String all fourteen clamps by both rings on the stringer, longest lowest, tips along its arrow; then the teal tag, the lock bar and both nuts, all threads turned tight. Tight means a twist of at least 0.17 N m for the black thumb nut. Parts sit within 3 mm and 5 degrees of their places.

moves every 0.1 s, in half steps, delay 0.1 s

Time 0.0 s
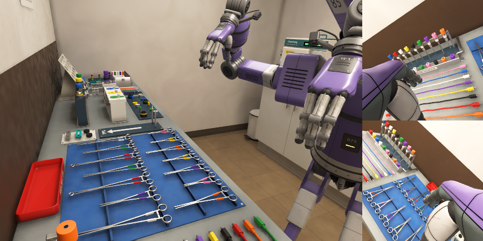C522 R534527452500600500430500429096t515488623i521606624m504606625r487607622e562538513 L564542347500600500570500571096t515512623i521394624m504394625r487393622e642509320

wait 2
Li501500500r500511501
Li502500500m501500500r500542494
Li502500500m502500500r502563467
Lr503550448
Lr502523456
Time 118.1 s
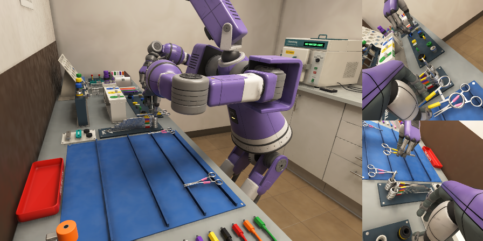C522 R458574556500600500462500408028t515525625i524568625m506568625r490540566e530548600 L472584486500600500539500408013t515469624i524439625m506442625r490458556e507538391

L444488587e459494590
L444494587e466498592
L449506579e473506586
L464520553e485514557
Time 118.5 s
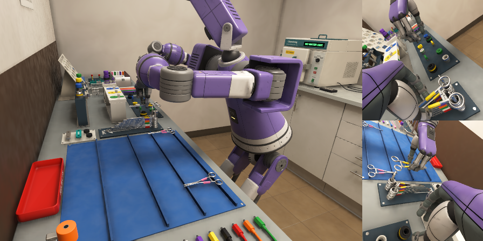C522 R458574556500600500462500408028t515525625i524568625m506568625r490540566e530548600 L460582504500600500540500408013t515469624i524439625m506442625r490458556e498537411

L481526525e494516527
L492516507t500490497m500503499r500499500
hold
L500502500
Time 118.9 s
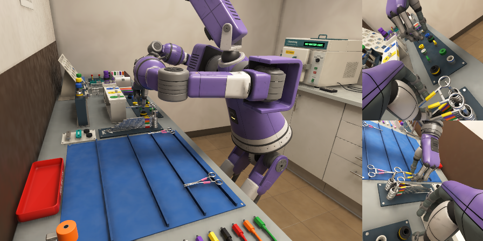C522 R458574556500600500462500408028t515525625i524568625m506568625r490540566e530548600 L456586510500600500540500408013t514469624i524439625m506442625r490457556e495539419

hold
hold
L500514500
L501528502
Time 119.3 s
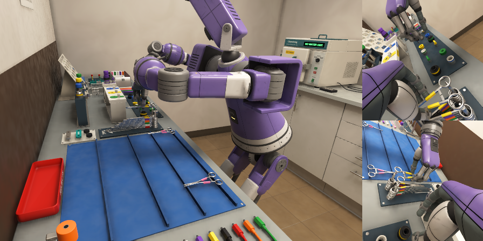C522 R458574556500600500462500408028t515525625i524568625m506568625r490540566e530548600 L456586510500600501540501408013t514469624i524439625m506441626r490457556e495539419

L501536502
L501536502
L500524500
hold
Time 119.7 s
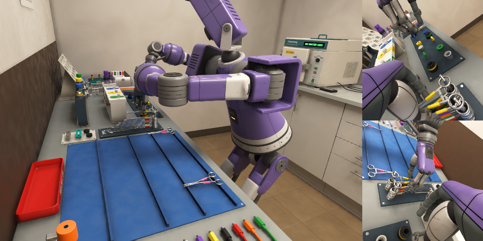C522 R458574556500600500462500408028t515525625i524568625m506568625r490540566e530548600 L456594510500600500540501408013t514469624i524439625m506441626r490457556e495543419

hold
Lt502491497
L500502500
L502518499504498499500
L503534497506496500500
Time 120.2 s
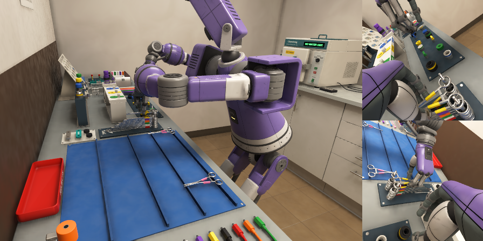C522 R458574556500600500462500408028t515525625i524568625m506568625r490540566e530548600 L456594510499600501540501408013t514469624i524439625m506441626r490457556e495544419

L501528497504496501500
L499510498
hold
hold
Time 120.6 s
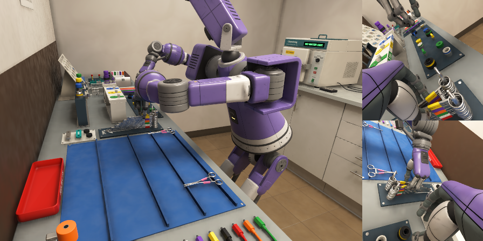C522 R458574556500600500462500408028t515525625i524568625m506568625r490540566e530548600 L456599510499600503542503409013t514469624i524439625m506442625r490457556e496547418

L500500500t501496499i500503499m500502499
Lt500501500i500501500m500501500
Li500499500m500499500
Lt500501500i500498500m500498500
Lt500501500i500497500m500497500
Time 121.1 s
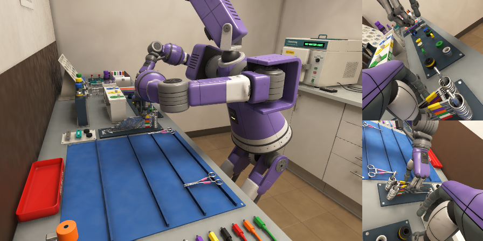C522 R458574556500600500462500408028t515525625i524568625m506568625r490540566e530548600 L456599510499600503542503409016t514471624i524439626m506441626r490457556e496547418

Lt500502500i500497500m500497500
Lt500506500i500493500m500490500r500502504
Lt501505501r500501505
Lt501503501r500501505
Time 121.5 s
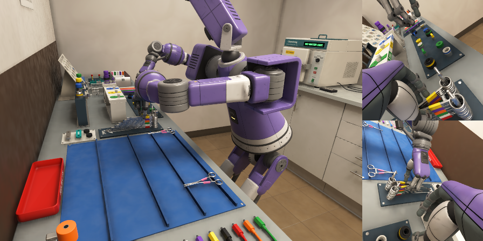C522 R458574556500600500462500408028t515525625i524568625m506568625r490540566e530548600 L457599510499600503542503409023t514473624i524434626m506436626r490457557e496547418

Lr500501505
Lr500501505
Lr500501504
L503488495
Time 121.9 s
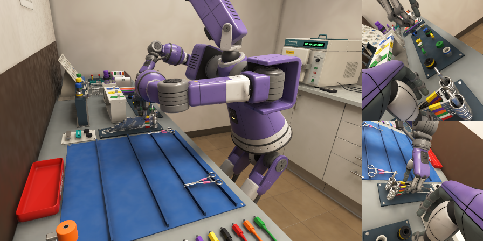C522 R458574556500600500462500408028t515525625i524568625m506568625r490540566e530548600 L457599510499600503542503409031t515476625i524430626m506430626r490459564e496547418

L506468486e501474485
L518462465
L533480437
L550504427
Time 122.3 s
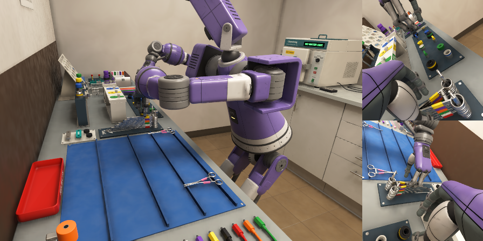C522 R457574556500600500462500408028t515525625i524568625m506568625r490540566e530548600 L458594507499600503542503409031t515476625i524430626m506430626r490460566e497544414

L567522439497502499500
L576536463495506497500e521506454
L577550478493506498500
L563552486496504499500
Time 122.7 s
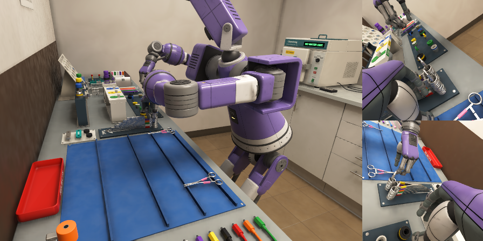C522 R458574555500600500462500408028t515525625i524568625m506568625r490540566e530548600 L471597494499600502541502409031t515476625i524430626m506430626r490460566e502545399

L543546489
L522532491499502498500
L509514495
hold
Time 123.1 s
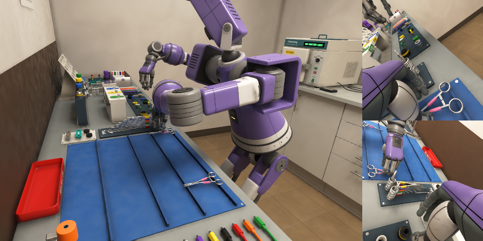C522 R458574556500600500462500408028t515525625i524568625m506568625r490540566e530548600 L481607491500600500539500408031t515476625i524430626m506430626r490460566e504549396

hold
hold
L498516501t500494500i500505500m500506500
L500530500
L500524500t500494500i500506500m500506500
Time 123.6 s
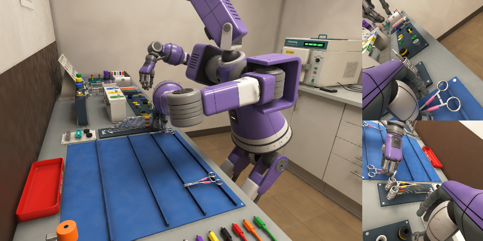C522 R458574556500600500462500408028t515525625i524568625m506568625r490540566e530548600 L481608491500600500538500408029t515475625i524431626m506431626r490460566e504550396

L500508500t500495500i500506500m500506500
Lt500495500i500506500m500506500
Lt500499500i500501500m500506500
Lm500506499
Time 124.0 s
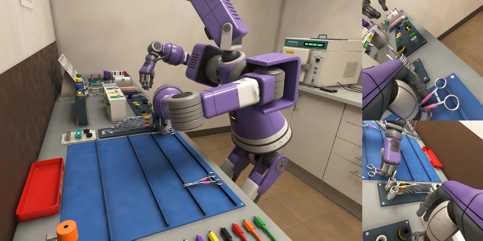C522 R458574556500600500462500408028t515525625i524568625m506568625r490540566e530548600 L481611491500600500538500408016t515469625i524438626m506439626r490460566e505552396

Lt500495499i499504499m500502499
Lt501489497i499506498m500502498r500500499
Lt501485496i499507498m500503498r500500497
Li499507498m500505498
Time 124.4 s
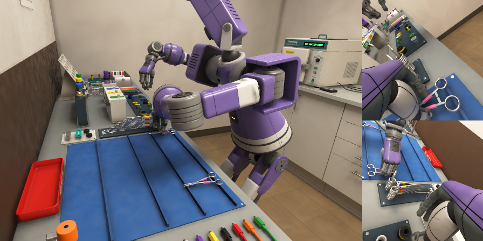C522 R458574556500600500462500408028t515525625i524568625m506568625r490540566e530548600 L481611491500600500538500408014t515469625i524439626m506441626r490460566e505552396

Lr500500497
Lr500500497
hold
L500496500r500500497
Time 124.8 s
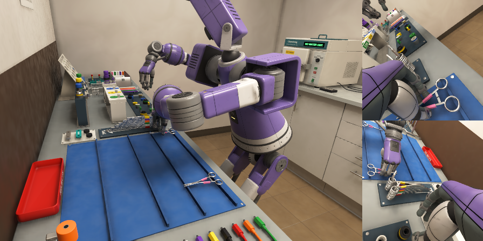C522 R458574556500600500462500408028t515525625i524568625m506568625r490540566e530548600 L481611491500600500538500408013t515468625i524439626m507441626r490460562e505552396

L498476501
L497450503500498500500r500499497
L488430510e488448510
L479420519500496500500
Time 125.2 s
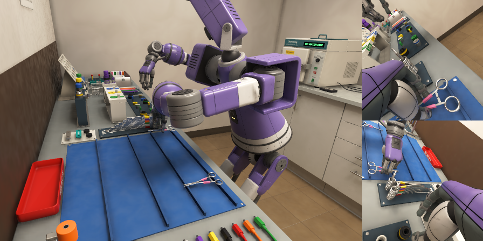C522 R458574556500600500462500408028t515525625i524568625m506568625r490540566e530548600 L481606491500600500539500408013t515468625i524439626m507441626r490459559e504549396

L467416527500494500500t502487496r500499498
L460420534
L450432541502496499500
L442448548502496499500
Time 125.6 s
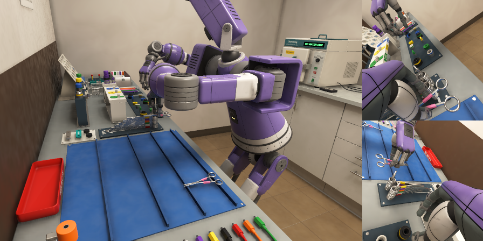C522 R458574556500600500462500408028t515525625i524568625m506568625r490540566e530548600 L475589497500600500542500409013t515468625i524439626m507441626r490458556e501539402

L433472555
L433496555
L452516540
L473526521e494508527
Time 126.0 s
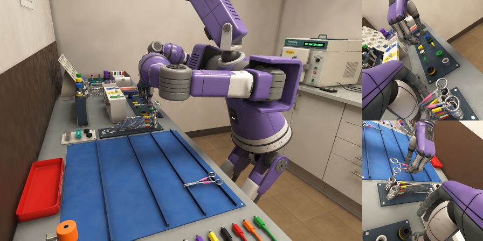C522 R458574556500600500462500408028t515525625i524568625m506568625r490540566e530548600 L462582508501600500543500410013t515468625i524439626m507441626r490458556e496537415

L490520507e499504509
Lt503488497m499506497r500499500
hold
hold
